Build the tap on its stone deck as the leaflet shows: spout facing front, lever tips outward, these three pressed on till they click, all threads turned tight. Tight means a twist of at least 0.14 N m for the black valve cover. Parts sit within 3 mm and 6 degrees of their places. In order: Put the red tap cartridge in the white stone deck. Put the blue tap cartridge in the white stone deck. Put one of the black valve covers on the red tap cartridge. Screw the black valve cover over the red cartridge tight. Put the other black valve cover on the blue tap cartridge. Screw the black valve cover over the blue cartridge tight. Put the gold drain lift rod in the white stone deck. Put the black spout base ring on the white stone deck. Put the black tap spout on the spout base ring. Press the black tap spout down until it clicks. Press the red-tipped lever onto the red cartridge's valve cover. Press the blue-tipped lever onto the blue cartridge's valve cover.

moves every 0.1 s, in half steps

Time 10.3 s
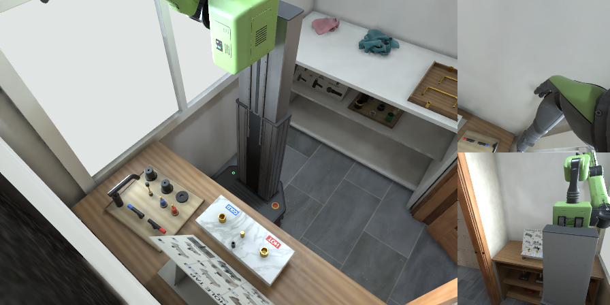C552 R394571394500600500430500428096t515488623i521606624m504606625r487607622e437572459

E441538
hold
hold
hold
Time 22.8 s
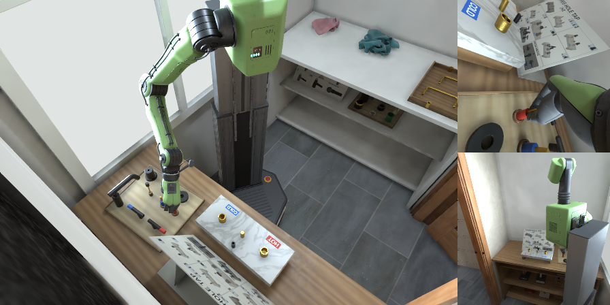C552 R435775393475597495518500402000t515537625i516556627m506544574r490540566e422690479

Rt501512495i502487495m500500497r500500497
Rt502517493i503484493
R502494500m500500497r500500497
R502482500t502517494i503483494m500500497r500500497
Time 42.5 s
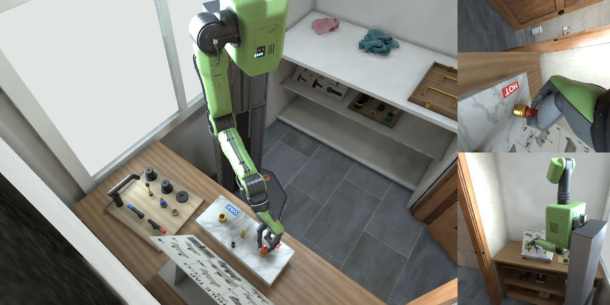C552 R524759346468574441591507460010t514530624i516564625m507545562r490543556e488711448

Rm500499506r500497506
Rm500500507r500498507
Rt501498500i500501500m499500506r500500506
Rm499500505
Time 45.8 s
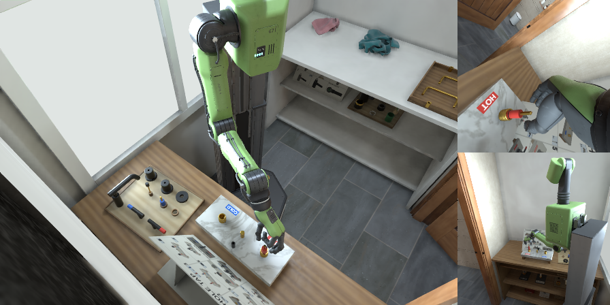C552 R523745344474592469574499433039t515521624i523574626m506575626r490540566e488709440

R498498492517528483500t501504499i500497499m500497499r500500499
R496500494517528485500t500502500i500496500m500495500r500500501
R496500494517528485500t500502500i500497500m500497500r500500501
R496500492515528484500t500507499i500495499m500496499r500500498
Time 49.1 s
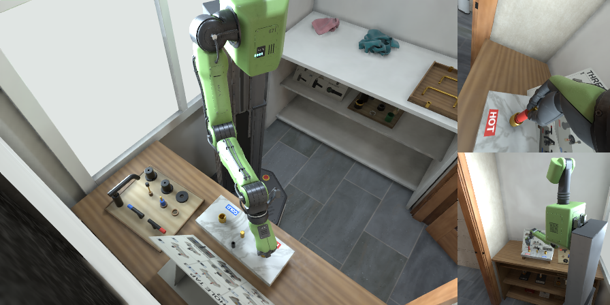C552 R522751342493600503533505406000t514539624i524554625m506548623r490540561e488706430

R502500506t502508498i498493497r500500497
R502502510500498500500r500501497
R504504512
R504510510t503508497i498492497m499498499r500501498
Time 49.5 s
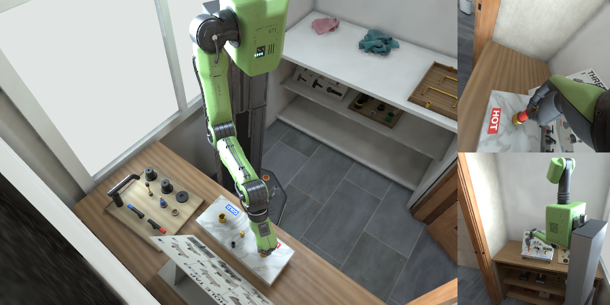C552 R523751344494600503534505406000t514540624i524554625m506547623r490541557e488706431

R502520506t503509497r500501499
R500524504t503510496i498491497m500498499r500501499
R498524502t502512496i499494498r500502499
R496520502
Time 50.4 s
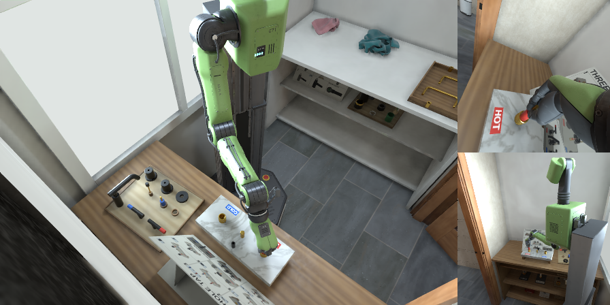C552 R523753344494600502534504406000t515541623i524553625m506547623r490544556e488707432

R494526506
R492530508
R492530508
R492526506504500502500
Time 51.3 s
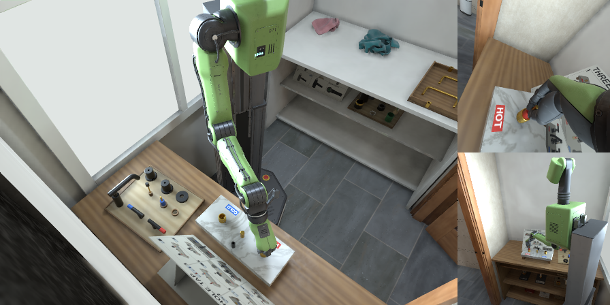C552 R523757344494600502534504406000t515541623i524554625m506547623r490544556e488707433

R494528502
R494530504
hold
hold
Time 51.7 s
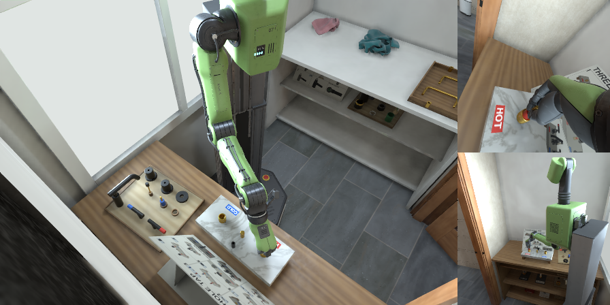C552 R523757344495600501534503406000t515541624i524553625m506547623r490544556e488707433

R494524500
R496518498
R498510496
R498506494
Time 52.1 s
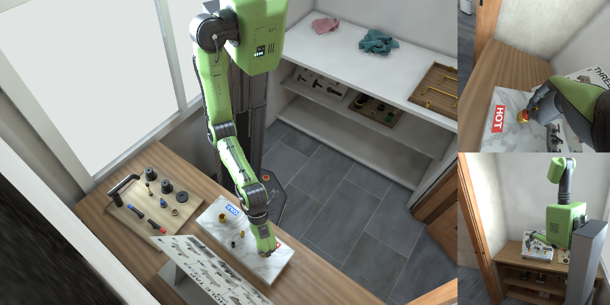C552 R523757344494600502534504406000t515540624i524553625m506546623r490544556e488707432

R500504494t501506497i499499499m500503500r500499502
Rt500495499i500507500m501513502r500497506
Rt500488501i501513501m500519503r500498506
Rt500487501i500513501m501518503r500498507
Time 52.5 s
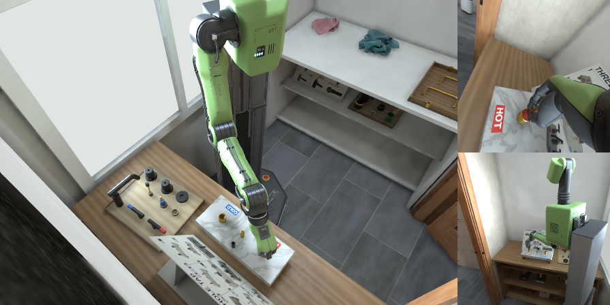C552 R523757344494600503534505406002t515538623i524555624m506554623r490541560e488707432

Rt500491501i500509501m500510501r500499505
Rt500497500i500503500m500503500
hold
R500498500i500499500
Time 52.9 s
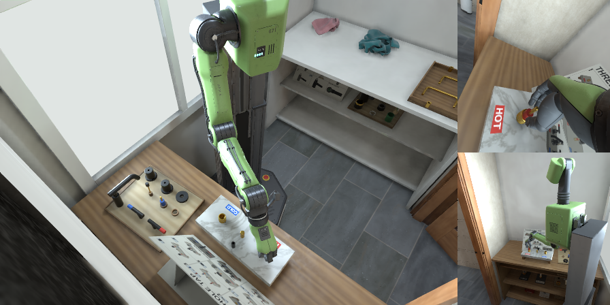C552 R523757343494600503534505406025t515527624i524567625m507567625r490540566e488706431

R500486500
R500472500i499500500
R496456502
R492444504498502500500
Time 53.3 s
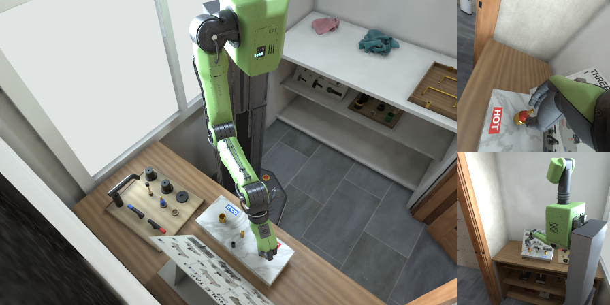C552 R523752343494600503534505406025t515527624i523567625m507567625r490540566e488706431

R478442513496504500500
R461448523492506502500i501500500
R437466536482506501500
R418482547474506501500
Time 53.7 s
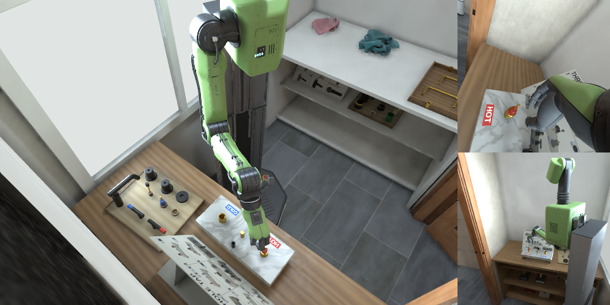C552 R517741346493600498531500405025t515527624i524567625m507567625r490540566e480709438

R408492553478504505500
R406496553490504510500
R412500547502508514500
R421504537511510516500
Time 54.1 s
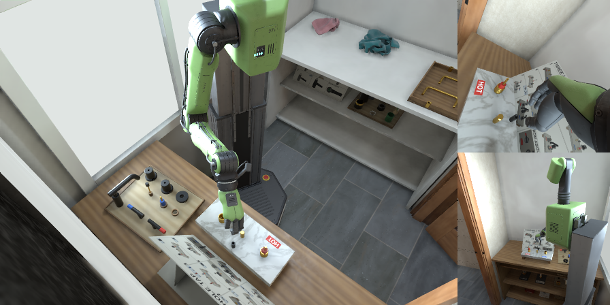C552 R494739359486598486527490404025t515527624i524567625m507567625r490540566e459709452

R443506526514510514500
R465504517510506508500
R484500507504504504500
hold
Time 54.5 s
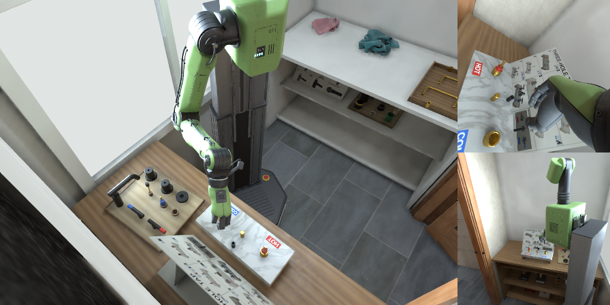C552 R485740363479598494522498402025t515527624i524567625m507567625r490540566e453708452

hold
hold
B500500498
B500500489
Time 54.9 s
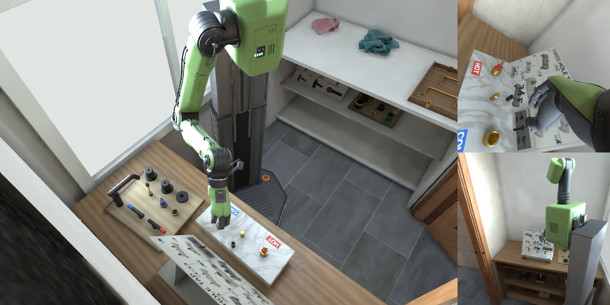C552 R484740363479597494521499402025t515527624i524567625m507567625r490540566e453708452

B500500472
R498500502 B500500455
B500500444
R496500502 B500500442
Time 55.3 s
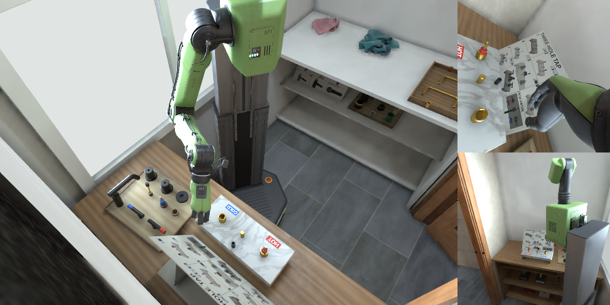C552 R466740369478597497507499400025t515527624i524567625m507567625r490540566e448707460

B500500449
R502500500 B500500463
B500500481
R504500497
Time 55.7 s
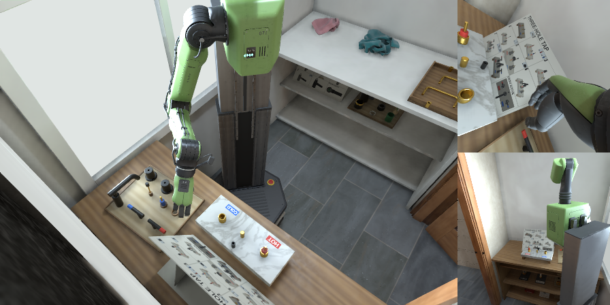C552 R454740374478597499498498400025t515527624i524567625m507567625r490540566e444707468

hold
hold
hold
hold
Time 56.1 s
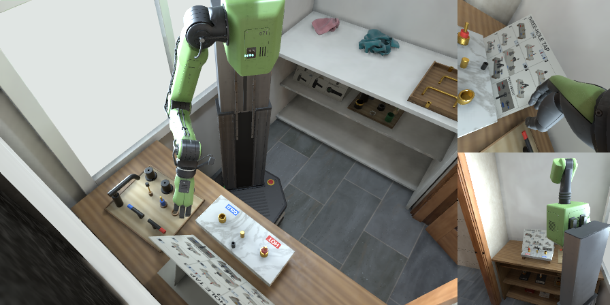C552 R454740374478597499498499400025t515527624i524567625m507567625r490540566e444708468

Rt500499500i500501500
Rt500494501i499508502m499494497
Rt500481502i497521502m498483483
Rt500470501i496531500m499477464
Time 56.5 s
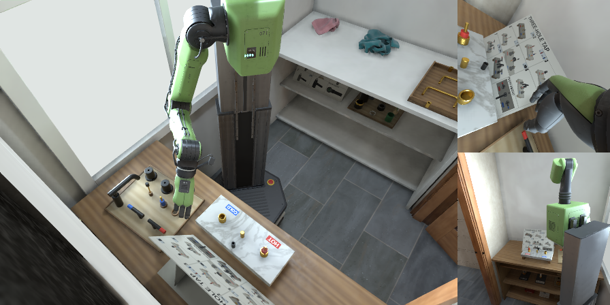C552 R454740374478597499498499400033t515519626i523577627m505558619r490540566e444708468

Rt500469498i493529497m501484461
Rt500480496i494517496m501497473
Rm501500486
Rm500500493
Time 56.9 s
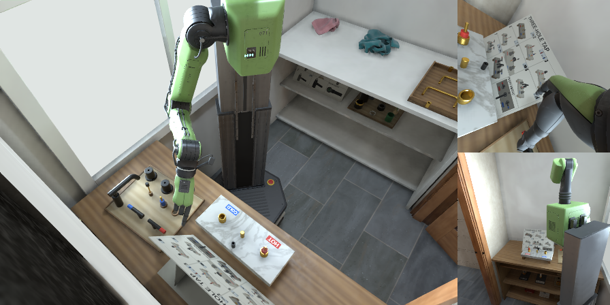C552 R454740374478597499498499400071t515489623i516605624m506544577r490540566e444708468

hold
Rm500500499
Rt500501501i499499500
R495504505498498500500t500515502i499491502
R487508515495496503500t500517502i500489502
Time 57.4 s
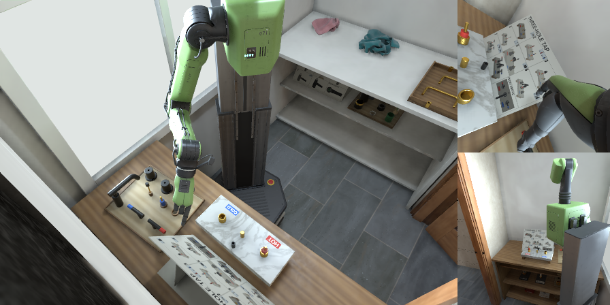C552 R454740374477597498499498400066t515492624i515602625m506543574r490540566e443707469

R471516529489490506500i500485501
R454526544486482511500t500509500i500489500
R442534557486476513500t500510499i500490499
R433540563490474512500t500511500i500489500
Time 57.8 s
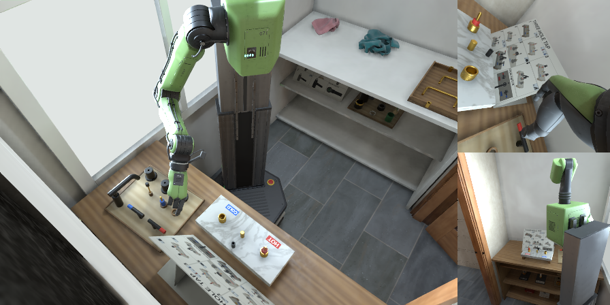C552 R444746383471595487512490401040t515509625i515586625m506543574r490540566e430700482

R432548563500482510500t500510500i500488500
R433552559510494508500t500510500i500488500
R436552554513502505500t500508500i500489500
R441550549513506503500t500508500i500495500
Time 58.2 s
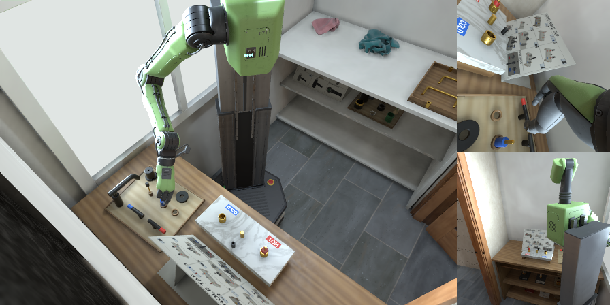C552 R429757396467594489520495402021t515522625i515571625m506543574r490540566e416688491

R455540538511506502500t500503500i500496500
R472528524i500497499
R486518513502502500500t501505499i501492499m500500499r500500499
Rt500501500i500499500m500501500r500500501
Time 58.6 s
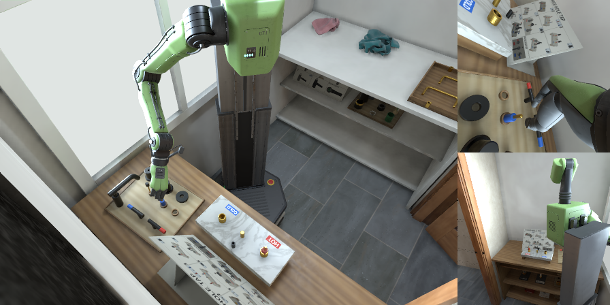C552 R422763402466594494517500401013t515526624i515565625m506543574r490540565e414685492

Rt500506498i500496499m500500499r500501500
Rt499499500i499503500m500500501r500500501
Rt500498500
R500506502t500497501
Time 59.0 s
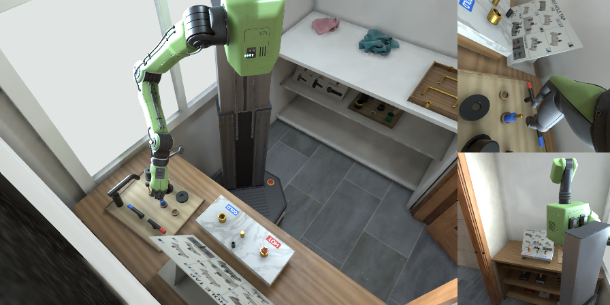C552 R422763402466594494516500401011t515529624i515565625m506543574r490540566e414685492

R500518502
R500534502500500500500
R499548504
R501548504500498500500
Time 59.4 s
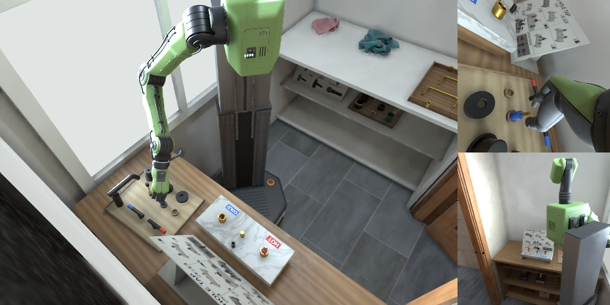C552 R422771403466594495517500401014t515527624i515567625m506544575r490540566e419690493

R500536502
R500520500500500500500
R500508500
hold
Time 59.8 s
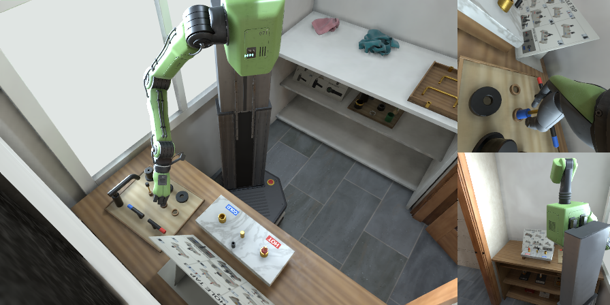C552 R422776403466594495517500402014t515527624i515567625m506544575r490540566e423693492

Rt500502500
Rt500506500i500497501
hold
Rt500505500i500495500
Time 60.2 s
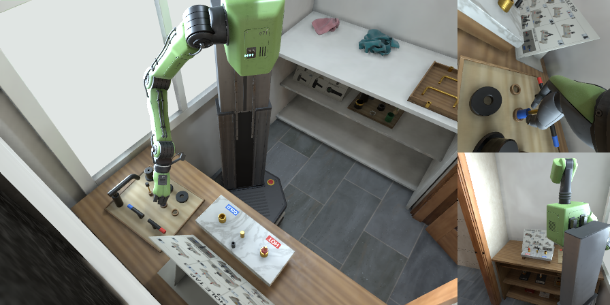C552 R422776403466594495517500402007t515532624i515564626m506543575r490540566e423693492

Rt500505500i501493500
Rt500504500i501494500
Rt500505500i501494500
Rt500505500i501493500
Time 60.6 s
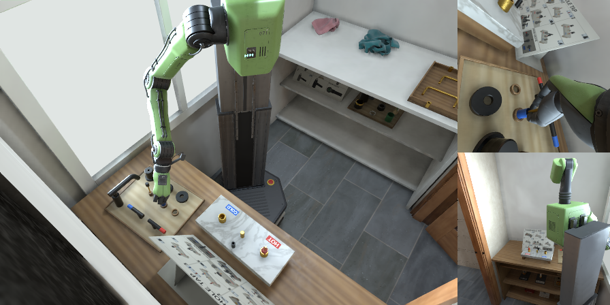C552 R422776403466594494517500402000t515536625i516558626m506543575r490540566e423693492

Rt500500499i501493500
Rt501505498i501494497m500500499
Rt501512495i501489495m500500497r500500498
Rt502520493i502485493r500500497
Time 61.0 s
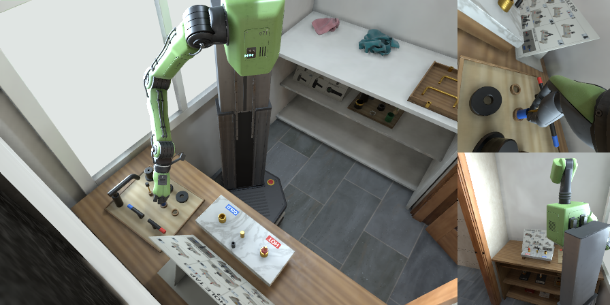C552 R422776403466594495517500402000t515536624i516555625m506544573r490540566e423693492

Rt502519493i503484493m500500497r500500497
R502490500m500500497r500500497
R502478500m500500497r500500497
R502466500500498502500m500500497r500500497
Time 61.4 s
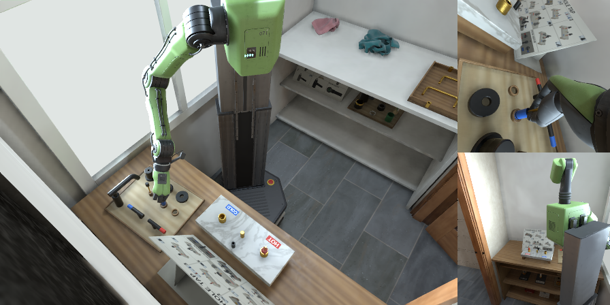C552 R422773403466594494517500402000t515538624i516555625m506544569r490540561e421692493

R504456499501496504500m500500497r500500497
R512438498502488510500
R519418494503480516500m500500497r500501497
R531412491502474518500
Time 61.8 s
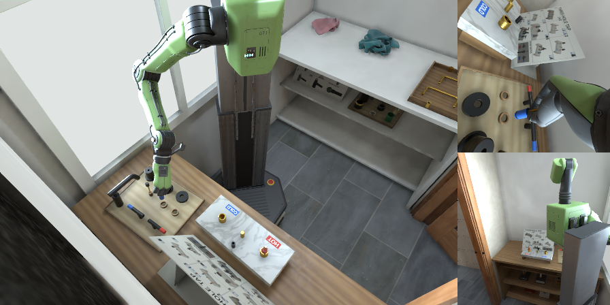C552 R425757402459591491528503404000t515538624i516555625m506544566r490541558e414685493

R542414487497470517500m500500497
R559432479492470510500m500501498r500501499
R578458471484472499500
R591478467480478492500
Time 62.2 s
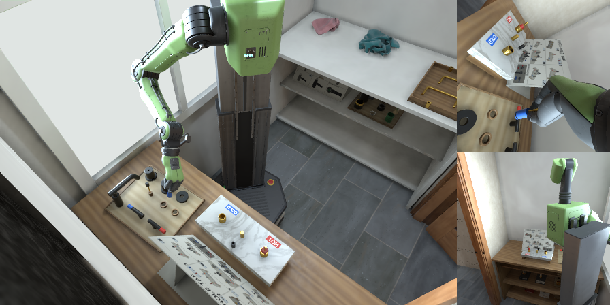C552 R439745396458587474548497412000t515538624i516555625m506545563r490542556e413684492

R597488465479486488500m500500499r499501499
R599496463485496487500
R598500459496506489500
R599504457508508490500
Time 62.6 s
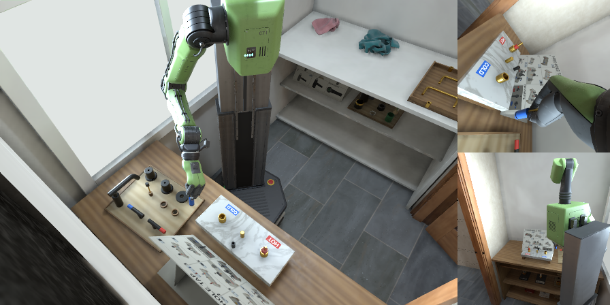C552 R461744387466588467548486413000t515538624i516555625m506545563r489543555e438702493

R603508454521506492500
R599510457525498495500
R592512462522490497500
R572512473514488497500
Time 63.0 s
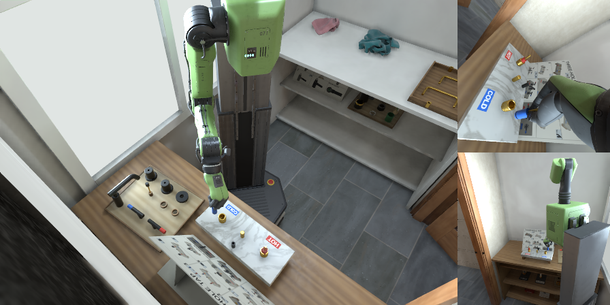C552 R481747378470593481550499414000t515538624i516555625m506545563r489543555e466712479

R546512484505490497500
R523508493
R510502498
hold
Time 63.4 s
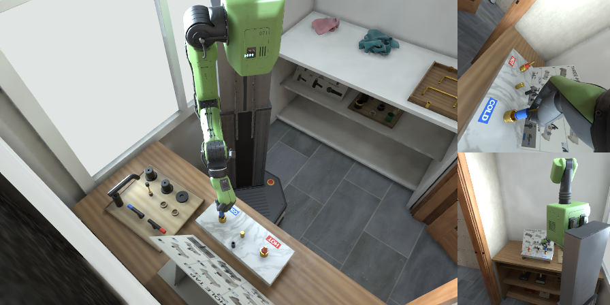C552 R486748377471594481553500415000t515538624i516555625m506545563r489543555e473713476

hold
R500502500
R499506504494500499500
R500514508485500497500
R499518506
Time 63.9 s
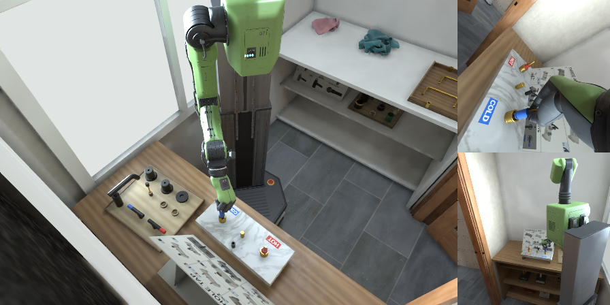C552 R486750378472593476553494415000t515538624i516555625m506545563r489543555e472713479

R499522504496500499500
R500524500
R500524502
R499520504
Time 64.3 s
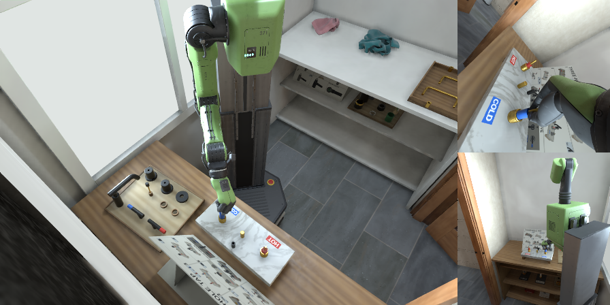C552 R486753378473593474553492416000t514539624i516555625m506545563r489543555e472713481

R498514502
hold
hold
R498520502t504520492i504479491
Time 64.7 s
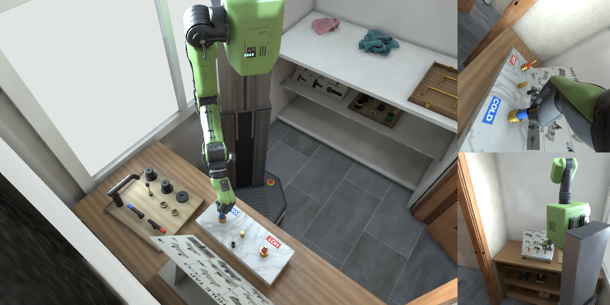C552 R486754378473592474553492416000t514539624i516555625m506545563r489543555e472713481

R496526503t504521492i504478490
R495528503
R495526503
R496522503
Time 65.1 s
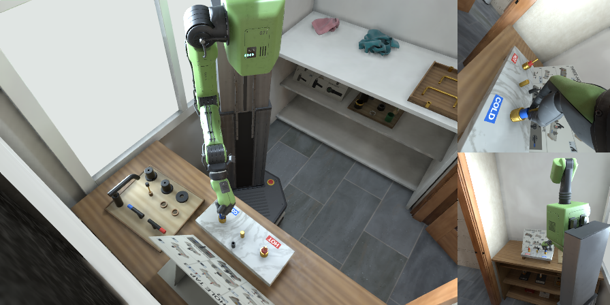C552 R486756378472592473553491416000t514539624i517556625m506545563r489543555e472713481

hold
hold
hold
R498520502
R498524500t505521492
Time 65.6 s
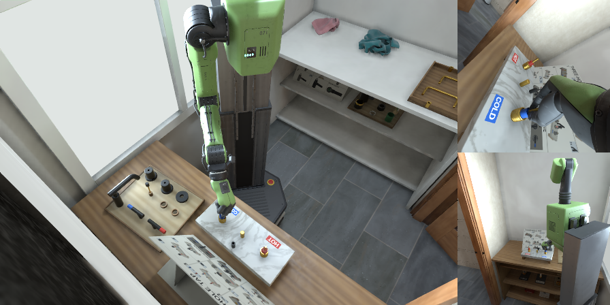C552 R486757377472592473553491416000t514539624i517555625m506545563r489543555e472713481

R498524500
R498524502
hold
Rt504521492
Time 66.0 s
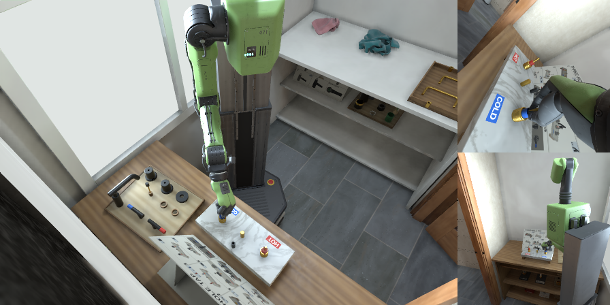C552 R486758377473592473553491416000t513539624i517555625m506545563r489543555e472713481

hold
hold
R498520500
R498514498
R500510498
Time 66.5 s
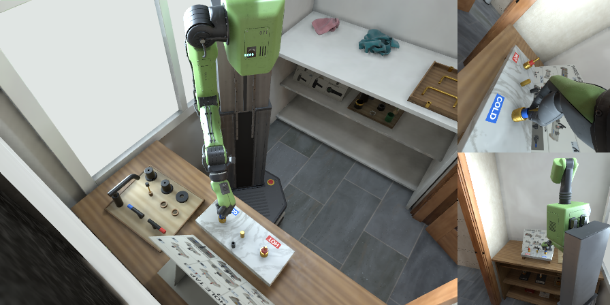C552 R486758377472592474553492415000t513539624i517555625m506545563r489543555e472713480

R499506496t503516494i502483493
R500504498t501506498i501494498
Rt500499500i501501500
Rt500498500i501502500
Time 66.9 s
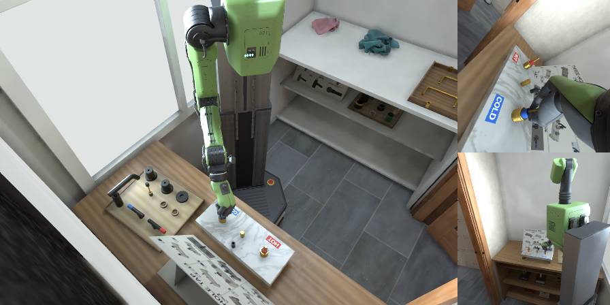C552 R486758377472593474553492415000t513537624i517556625m506545563r489543555e472713480

Rt500498500i500504500
Rt500497500i499505500
Rt501490500i498510500m500499505r500498505
Rt502489500i498510500m500499504r500499505
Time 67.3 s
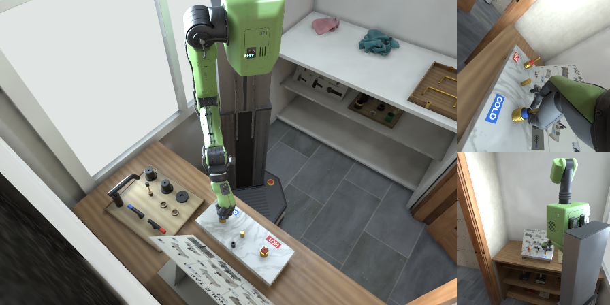C552 R486758377472593475553493415009t513531624i516564625m507544565r489541558e472713480

Rt503490500i499505500m500499508r501499505
Rt502497500r501499506
R500498500t500501500i500499500m500501504
R500488500m500500502
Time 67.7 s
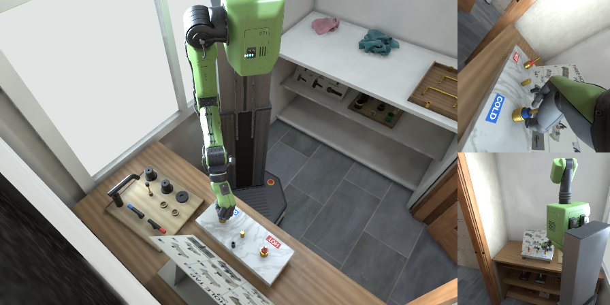C552 R486758377472593475553493415015t515526624i515567625m507544572r490540565e472713480

R500476500t500496500i500505500m500500502r500500502
R500464498500500500500t500486500i500514500
R498456500t500486500i500514500m500500502
R488452509504506497500
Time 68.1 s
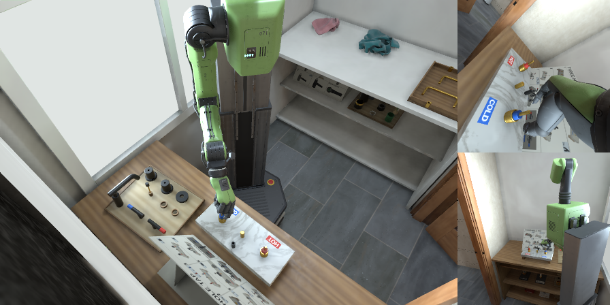C552 R485749377472593475552493415034t515514624i515581625m507543574r490540566e472713480

R473458518507512496500
R455470528507518494500
R439486539507524494500
R427506550503524495500
